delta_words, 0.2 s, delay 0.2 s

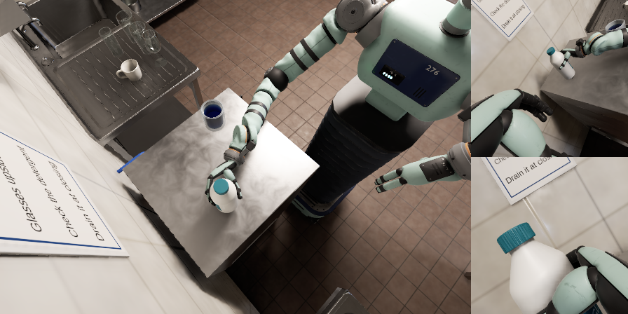R -65 682 160, 16 15 -98, -98 -10 -18, 62, tips 15 -9 103, 14 68 106, 2 64 109. L 323 516 160, 4 99 10, 95 -7 29, 60, tips 13 -3 104, 18 -76 105, 3 -76 105. Camera 1891, -4 92 39, 100 4 0

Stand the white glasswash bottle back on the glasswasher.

R left 19 down 21 near 6 cw 4 close 15t498533502i502466491m502477492 L right 1 up 1 open 1t500500500i500500500m500500500
